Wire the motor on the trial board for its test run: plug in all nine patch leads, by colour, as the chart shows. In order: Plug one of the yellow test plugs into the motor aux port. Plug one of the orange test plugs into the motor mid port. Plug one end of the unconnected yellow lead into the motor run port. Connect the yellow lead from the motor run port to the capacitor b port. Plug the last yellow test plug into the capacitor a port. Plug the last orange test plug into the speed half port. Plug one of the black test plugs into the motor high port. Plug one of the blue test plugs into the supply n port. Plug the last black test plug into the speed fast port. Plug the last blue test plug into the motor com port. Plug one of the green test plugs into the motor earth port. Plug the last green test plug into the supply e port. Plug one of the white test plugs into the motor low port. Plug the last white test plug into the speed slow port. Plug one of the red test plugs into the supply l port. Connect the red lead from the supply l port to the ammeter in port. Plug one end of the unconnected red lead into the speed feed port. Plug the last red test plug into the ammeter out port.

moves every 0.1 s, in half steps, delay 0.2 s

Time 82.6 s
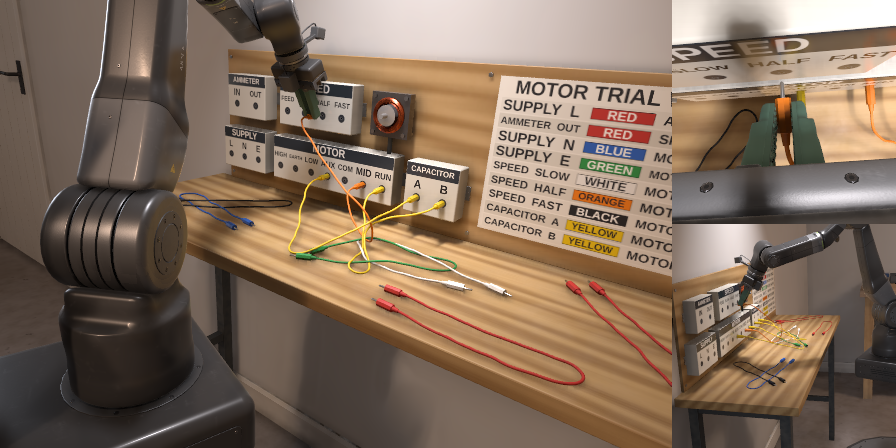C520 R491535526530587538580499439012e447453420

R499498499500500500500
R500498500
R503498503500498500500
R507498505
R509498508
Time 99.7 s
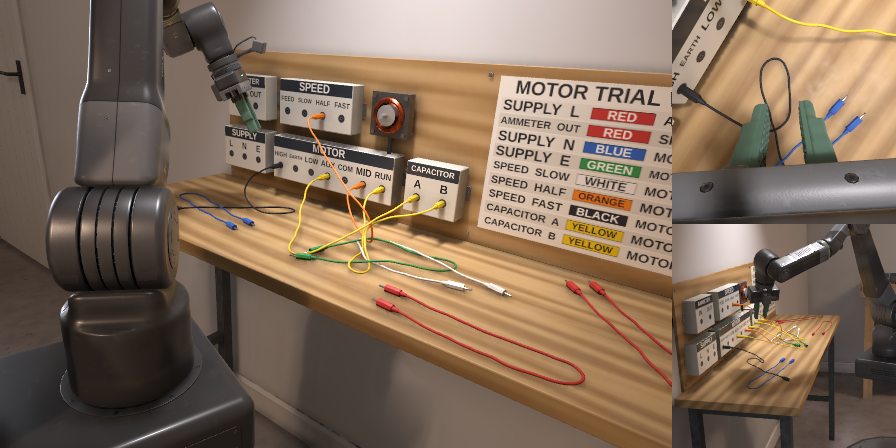C520 R459543515543590499496501400024e433458430

R491528460500534506500
R492534467501536507500
R493540471503536506500
R494548478503536506500
R495554486503536506500
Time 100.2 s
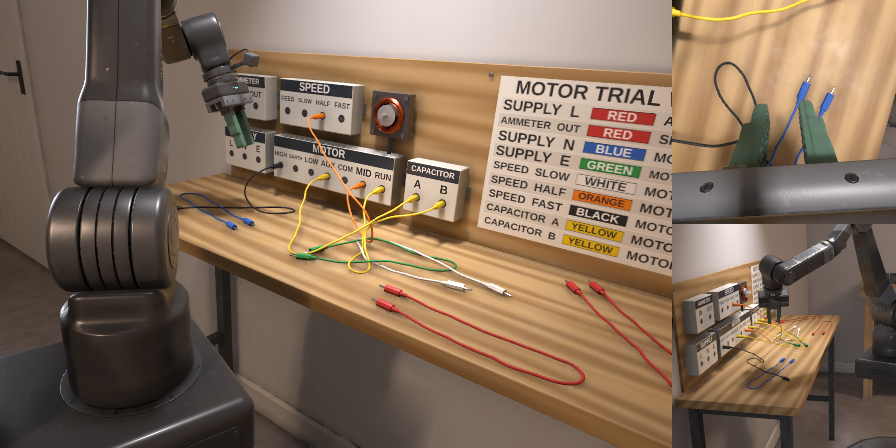C520 R456550503535593486463500407024e434457428

R496558493503536506500
R496558496504534504500
R497550497504528504500
R497538497503522503500
R499520496
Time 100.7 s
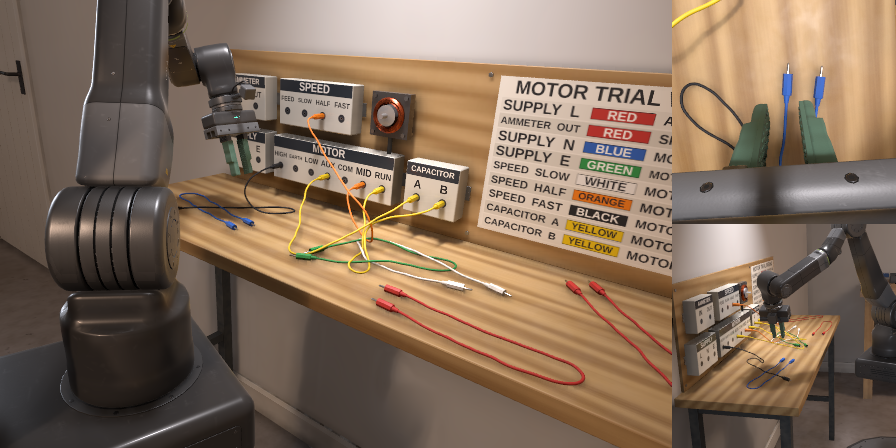C520 R454565500524594478433500425024e434461435

hold
hold
hold
R503512497495500494500
R506526495487500488500
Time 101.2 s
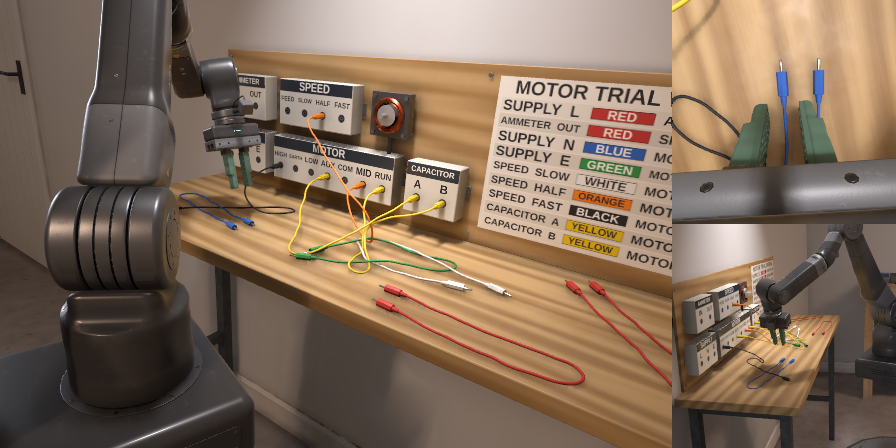C520 R454571500521595477426500432024e435463437

R509536492481500482500
R510542491480500480500
R511548488480502480500
R514550485483500483500
R512544487492500491500
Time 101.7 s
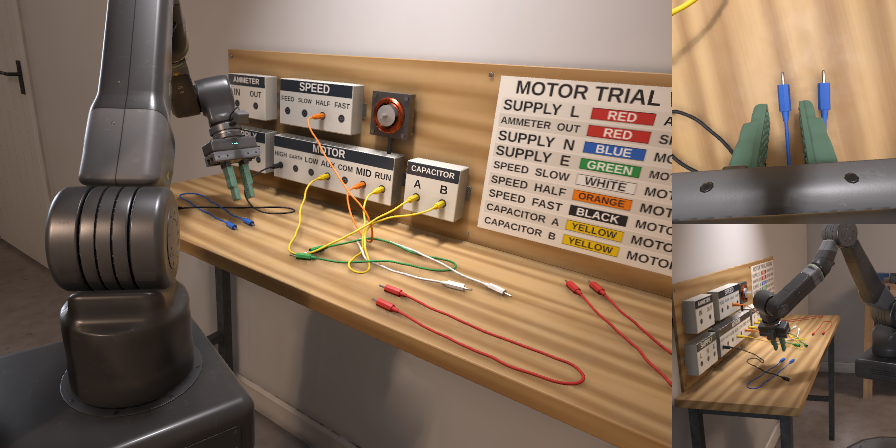C520 R456579499532588465426500432024e432470446

R511536488497500497500
R508520491
R502506496
hold
R499498499500500500476
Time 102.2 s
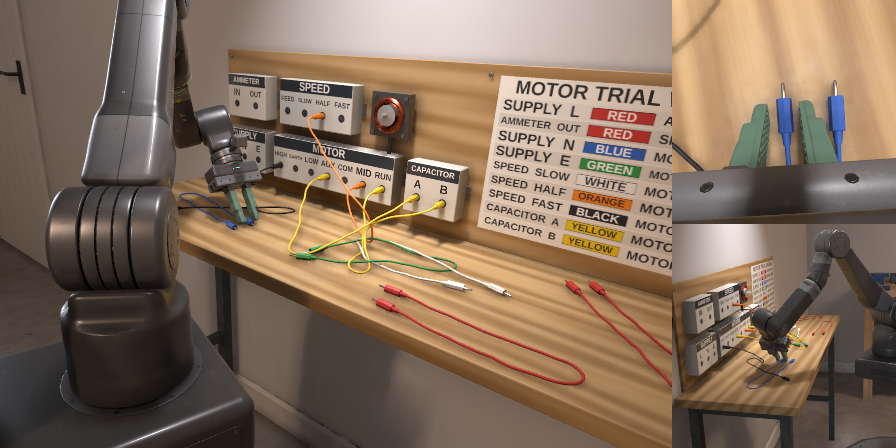C520 R459589496539582458426500433024e430478454

hold
hold
hold
hold
hold
hold
